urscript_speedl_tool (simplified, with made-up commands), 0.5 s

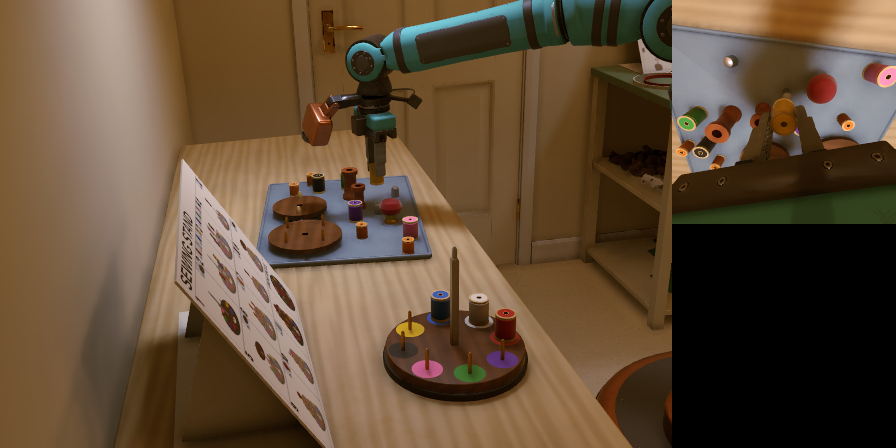R 53 493 1453, 0 100 0, 35 0 -94, 29. Camera 601, -2 39 92, 100 6 0

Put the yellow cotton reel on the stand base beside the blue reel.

speedl(in_tool([-0.072, 0.220, -0.023, -0.01, 0.01, 0.06]), a=5)
rq_move(202)
